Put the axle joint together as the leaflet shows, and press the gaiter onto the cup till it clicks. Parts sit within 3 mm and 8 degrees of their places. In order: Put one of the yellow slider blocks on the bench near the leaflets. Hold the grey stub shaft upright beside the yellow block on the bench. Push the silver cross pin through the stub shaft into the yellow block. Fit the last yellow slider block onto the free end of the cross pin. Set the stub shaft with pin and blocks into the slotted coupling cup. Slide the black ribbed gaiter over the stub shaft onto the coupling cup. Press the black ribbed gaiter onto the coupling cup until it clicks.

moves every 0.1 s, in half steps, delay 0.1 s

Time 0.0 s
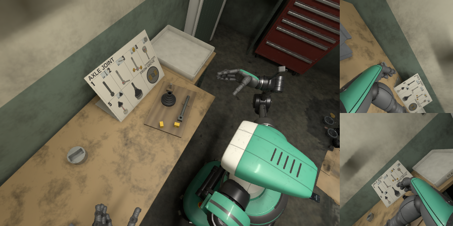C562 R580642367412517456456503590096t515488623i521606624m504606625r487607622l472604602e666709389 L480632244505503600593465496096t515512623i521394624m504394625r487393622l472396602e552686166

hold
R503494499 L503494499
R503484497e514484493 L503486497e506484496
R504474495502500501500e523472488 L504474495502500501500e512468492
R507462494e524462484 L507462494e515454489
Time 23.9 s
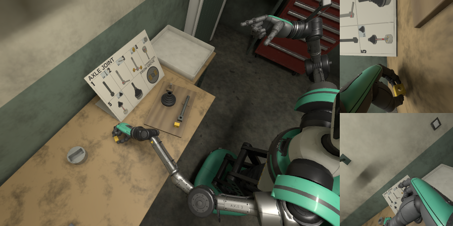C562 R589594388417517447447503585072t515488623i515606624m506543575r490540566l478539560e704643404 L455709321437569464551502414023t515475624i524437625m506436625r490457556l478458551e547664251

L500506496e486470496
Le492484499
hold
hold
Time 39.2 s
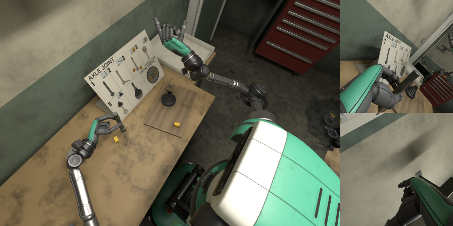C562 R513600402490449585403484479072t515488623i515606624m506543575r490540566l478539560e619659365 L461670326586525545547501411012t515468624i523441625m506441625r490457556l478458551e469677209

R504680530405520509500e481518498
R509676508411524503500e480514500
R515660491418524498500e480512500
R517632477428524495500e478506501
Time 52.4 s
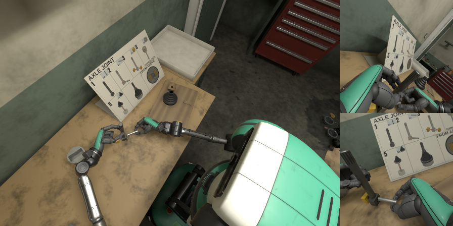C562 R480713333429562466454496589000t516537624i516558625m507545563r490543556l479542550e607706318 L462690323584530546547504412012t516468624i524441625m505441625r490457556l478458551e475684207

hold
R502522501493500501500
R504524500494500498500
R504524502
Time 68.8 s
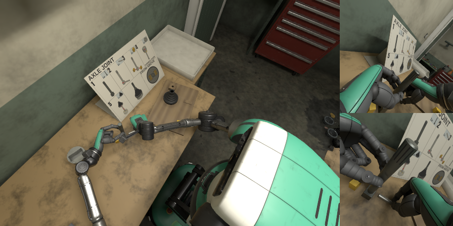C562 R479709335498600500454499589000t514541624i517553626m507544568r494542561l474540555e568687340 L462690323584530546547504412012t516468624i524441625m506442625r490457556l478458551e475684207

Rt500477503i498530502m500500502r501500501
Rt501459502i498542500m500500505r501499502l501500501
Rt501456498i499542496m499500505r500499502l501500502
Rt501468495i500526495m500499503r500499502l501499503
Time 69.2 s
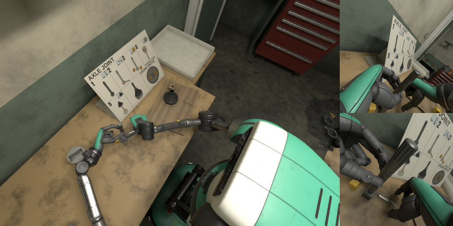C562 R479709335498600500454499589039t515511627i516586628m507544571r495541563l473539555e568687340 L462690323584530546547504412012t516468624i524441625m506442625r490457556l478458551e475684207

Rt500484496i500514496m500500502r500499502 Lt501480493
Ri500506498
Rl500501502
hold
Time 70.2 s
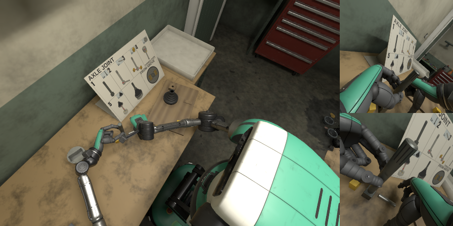C562 R479709335498600500454499589062t515495624i515602625m506544574r494540566l473539559e568687340 L462690323584530546547504412012t516469624i524441625m506442625r490457556l478458551e475684207

Rt500510492i500488497
Rt501512484i500490490
Rt501509486i501489484
Rt501511491i501490487
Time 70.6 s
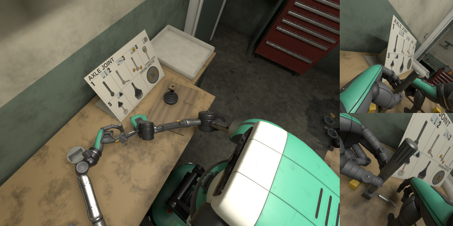C562 R479709335498600500454499589035t516513612i515583618m506544574r494540566l473539559e568687340 L462690323584530546547504412012t516469624i524441625m506442625r490457556l478458551e475684207

Rt501511497i501490493
Rt501510499i501490498
Rt501507499i501494499
Ri501495500
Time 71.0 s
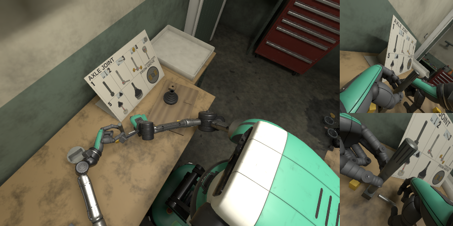C562 R479709335498600500454499589018t517524607i517571608m506544574r494540566l473539559e568687340 L462690323584530546547504412012t516469624i524441625m506442625r490457556l478458551e475684207

Rt499495499i500498499r501500499
Rt500499499i501494498m500500497r501500498l501501499
Rt500501500i500499500m499500500r501500500l501500501
Rm500500501
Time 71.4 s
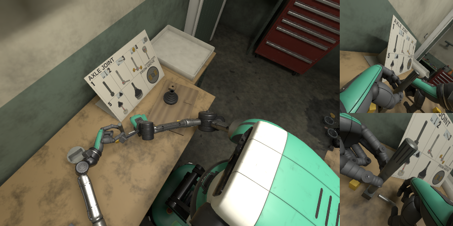C562 R479709335498600500454499589014t517525606i518565606m506544573r495540566l473539558e568687340 L462690323584530546547504412012t516469624i524441625m506442625r490457556l478458551e475684207

Ri500499500m500500501r501500500
Rt501505498i501494498m500500497r501500498l501501499
Rt500501500i499501500m500500501r501500500l500501501 Lt500481494i498510496
Ri499503501m500500501
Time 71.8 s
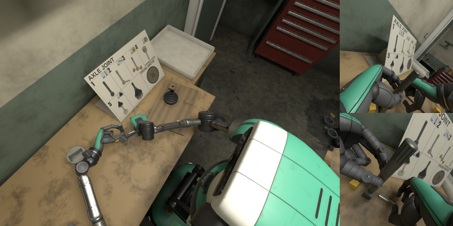C562 R479709335498600500454499589010t517528606i518563606m506544573r495540566l473538558e568687340 L462690323584530546547504412012t516469624i524441625m506442625r490457556l478458551e475684207

Rm500500502l500501501
Rl500501501
R500504500r502500500
R500514500e505500504
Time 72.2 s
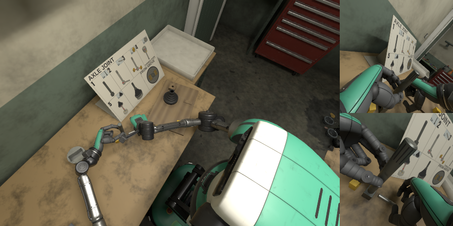C562 R479709335498600500454499589011t517528606i517566607m506543574r495540566l471539558e568687340 L462690324584530546547503412012t516469624i523441625m506442625r490457556l478458551e475684207

R500520500
R499520502503500499500
R499522502l500501501
R500522500
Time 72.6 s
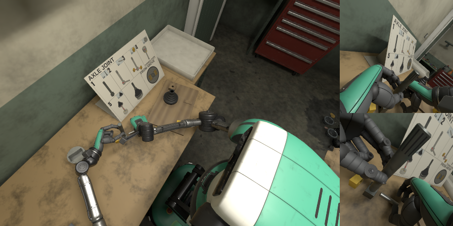C562 R479713336499600501454498589011t517528606i517566607m506543574r495539566l471539558e569688340 L462690324584530546547503412012t516469624i523441625m506442625r490457556l478458551e475684207

R500520500500498500500l500500502
R499520502501498498500r502500500l499500501
R500516500r503500500l499500502
Rl499501501 Lt500480493m499508496
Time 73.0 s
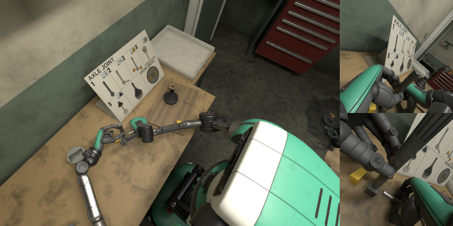C562 R479718336500600502453498588011t517528606i517566607m506543574r496539566l471538558e570689340 L462690324584530546547503412012t516469624i523441625m506442625r490457556l478458551e475684207

hold
L500500500
Rt501499501i500500501l499500502
Rt500504501i500496501r501502500l502500502
Rr499502500l503501502
Ri500495500r498501500l504501502
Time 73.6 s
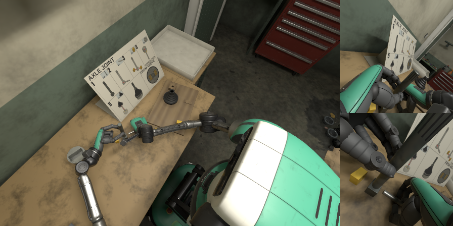C562 R479717336499600502453498588009t517530606i518565608m506543574r495539566l471538558e570689339 L462690323584530546547503412012t515469624i523441625m506442625r490457556l478458551e475684207

Rt500502500i500495500l505501502
Ri501495500r498500500
Rt501502500i501495500l503500501
Rt501503500i501495500r498500500l502500500
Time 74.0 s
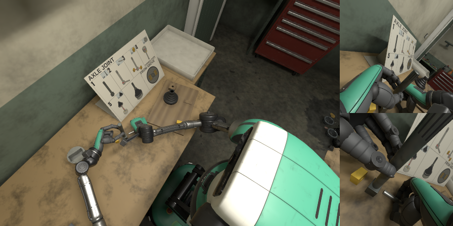C562 R479718336500600502453498588003t517533606i518559607m506543574r493540566l476539560e570689339 L462690323584530546547503412012t515469624i523441625m506442625r490457556l478458551e475684207

Rt501500500i499500500
Rt500501499i500499499m500500499r499500499l501500499
Rt500503498i500497498m500500497r499500497l501501497
Ri501496498l501501497
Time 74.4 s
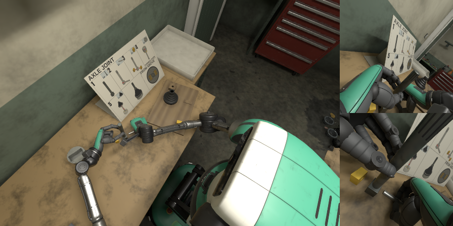C562 R479718336500600502453498588002t517534606i518558607m506543574r491540566l477539559e570689339 L462690323584530546547503412012t515469624i523441625m506442625r490457556l478458551e474684207

Rt501504498i501495498m500500497r500500497
Rm500500497r499500497l501501498
Rm500500497l501501498
Rt500504499m500500497r500500497l501501498
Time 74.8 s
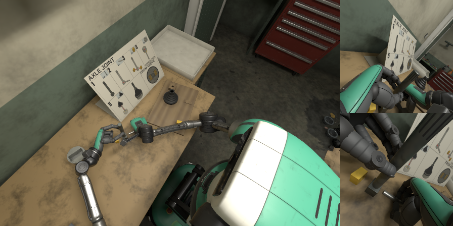C562 R479718336500600502453498588001t518535605i519557607m506543570r491540562l478540556e570689339 L462690324584530546547503412012t515469624i523441625m506442625r490457556l478458551e474684207

Rm500500497l500501498
Rm500500497r500501497l500500498
R500498500
R501490498m500500497r500501498l500501498
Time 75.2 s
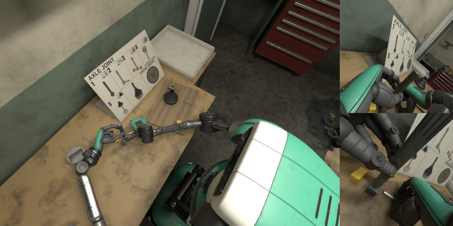C562 R479718336500600502453498588001t518535606i519557607m506544566r490541558l478541553e570689339 L462690323584530546547503412012t515469624i523441625m506442625r490457556l478458551e474684207

R501488494499500502500
R499492487
R500498489t501505498i501495498m500501499r499501499l500500499
hold
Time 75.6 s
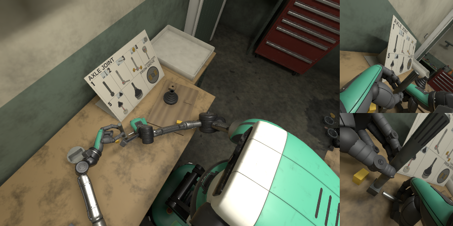C562 R479716334499600502453498588001t517535606i519557607m506544563r490541557l478542552e569689339 L462690324584530546547503412012t515469624i523441625m506442625r490457556l478458551e474684207

R501500498
hold
hold
R498498499499500502500
R496496498498502504500
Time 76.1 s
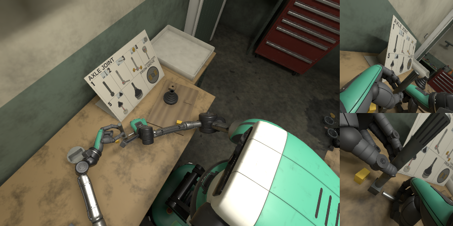C562 R479716334499600502453498588001t518535606i519557607m506545563r490542556l478542551e569689339 L461690324584530546547503412012t515469624i523441625m506442625r490457556l478458551e474684207

R496496498498504504500
R497496497498504504500
R497498497498504504500
R496498498498504504500
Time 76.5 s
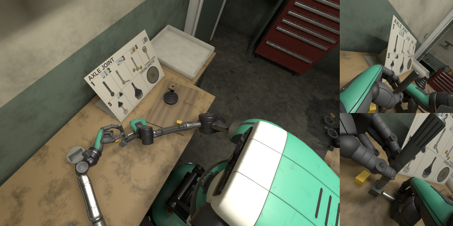C562 R478716333496600500455498589001t518535606i519557607m506545563r490542556l478542551e569690338 L461690324584530546547503412012t515469624i523441625m506442625r490457556l478458551e474684207

R498498499498502504500
hold
hold
R500498500
R496496498
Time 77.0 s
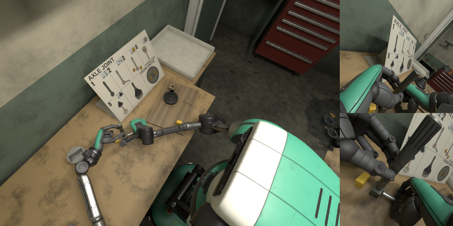C562 R478716333494600500456498590001t518535606i519557607m506545563r490542556l478542551e569690338 L462690324584530546547503412012t515469624i523441625m506442625r490457556l478458551e474684207

R493496495
R492498494
R492500494 Lt499480493i499510496m500508497
R492500494
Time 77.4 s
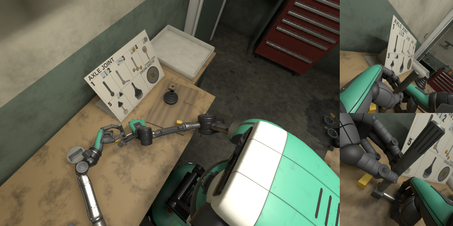C562 R476715332494600500456498590001t518535606i519557607m506545563r490542556l478542551e568690337 L461690324584530546547503412012t515469624i523441625m506442625r490457556l478458551e474684207

R493498495
R493498497
hold
hold
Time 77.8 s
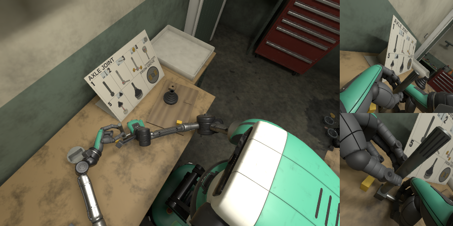C562 R474715331494600500456498590001t518535606i519557607m506545563r490542556l478542551e566689336 L461690323584530546547503412012t515469624i524441625m506441626r490457556l478458551e474684207

hold
R495500496
R490500493
R486500492
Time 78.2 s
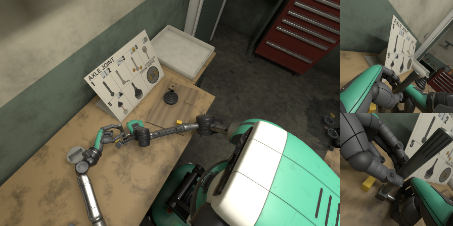C562 R474715331494600500456498590001t518535606i519557607m506545563r490542556l478542551e566689336 L462690324584530546547503412012t515469624i524441625m506441626r490457556l478458551e474684207

R486500492
hold
hold
hold
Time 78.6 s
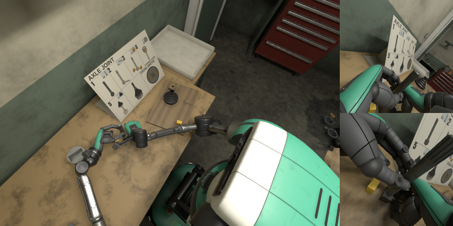C562 R471716329494600500456498590001t518535606i519557607m506545563r490542556l478542551e563689334 L461690323584530546547503412012t515469624i524441625m506441626r490457556l478458551e474684207

Rt500502499i500497499
Rt500500499i500499500
Rt500499500i500501500
Rt500498500i500502499
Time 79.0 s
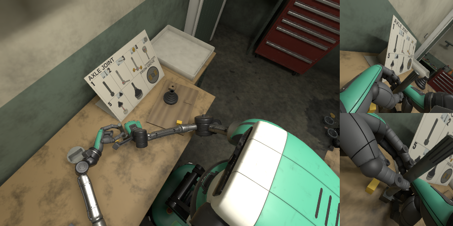C562 R472715330494600500456498590002t518534606i519557608m506545563r490542556l478542551e564689334 L461690323584530546547503412012t515469624i524441625m506441626r490457556l478458551e474684207

R500500500t500497500i500502499
Rt500497500i500503500
Rt500497500i499505500m500499504r500499504l501498502
Rm500498507l500499503
